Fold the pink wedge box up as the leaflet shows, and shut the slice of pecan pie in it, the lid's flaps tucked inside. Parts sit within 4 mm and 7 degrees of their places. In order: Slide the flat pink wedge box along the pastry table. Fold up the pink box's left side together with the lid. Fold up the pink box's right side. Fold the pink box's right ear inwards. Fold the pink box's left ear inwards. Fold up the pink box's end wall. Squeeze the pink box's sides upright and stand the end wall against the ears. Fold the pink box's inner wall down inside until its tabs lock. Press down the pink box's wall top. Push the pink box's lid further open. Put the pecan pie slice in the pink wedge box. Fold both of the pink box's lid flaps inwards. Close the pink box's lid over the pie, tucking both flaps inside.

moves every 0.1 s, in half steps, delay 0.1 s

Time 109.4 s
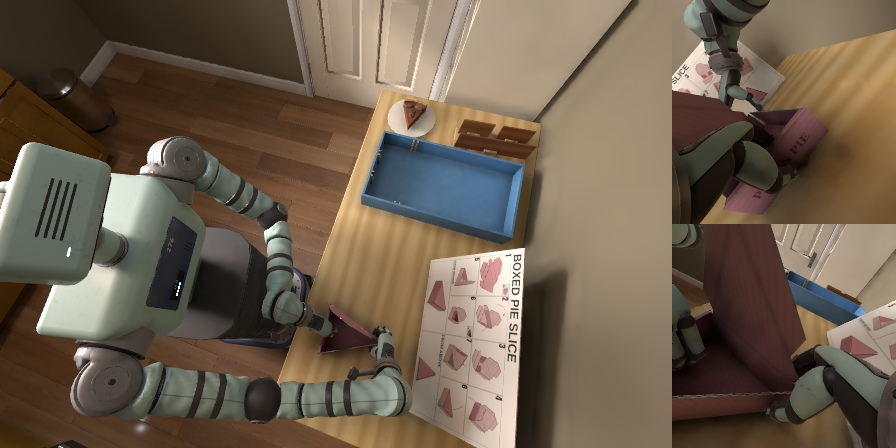C570 R512734247467594509544507589028t508520605i517561605m503559606e445698217 L478739256506600497407507537001t513466602i516452604m504453603e438718336

R541484476500500487500t503492500i501508500m500507500
R539476464499502482500t503488500i501512500m500511499
R514468448500504473500i501508500
R483462437504506468500t502494500i500503500
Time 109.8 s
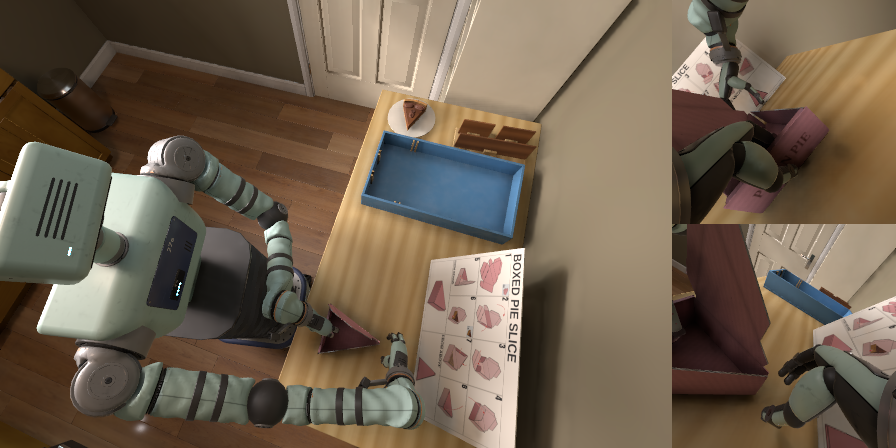C570 R521730241478597508545503589045t511511605i518570605m503568605e450690217 L478739256506600497407507537001t514465602i518452604m504452603e438718336

R449462439507504470500 Lm500505497
R423466452507500478500
R407474470508496486500
R400482487510494493500
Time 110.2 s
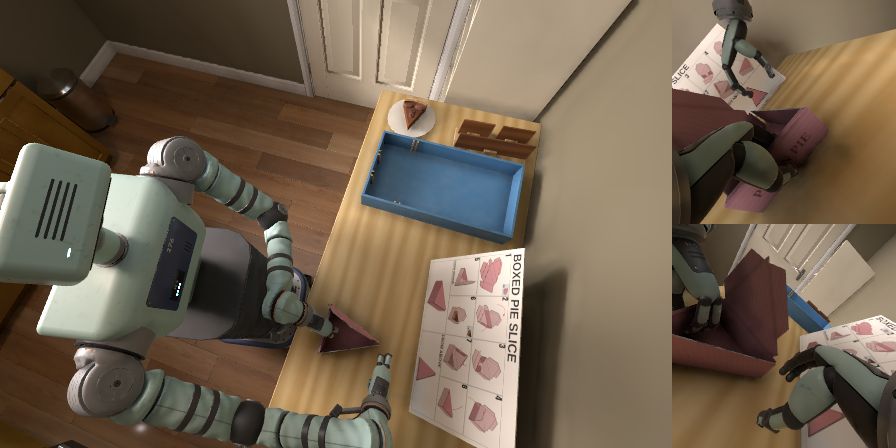C570 R509723229499599513546489588051t513507605i518571605m503571605e436704205 L478739256506600497407507537001t514465602i518452604m504452602e438718336

R398490503510494497500e422546471
R400494517508494499500e424542485
R406500529510496500500e426540495
R414506538509498502500e430538503
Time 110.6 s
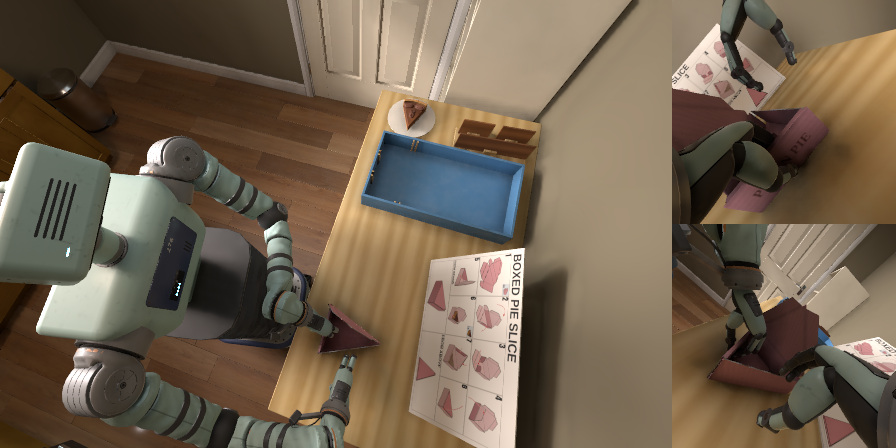C570 R486721232502598520542481589051t513507605i518571605m503571605e414717198 L478739256506600497407507537001t514465602i518452604m504452602e438717336

R424518538507500500500e434536511
R437524530506500502500e441530518
R461516518
hold
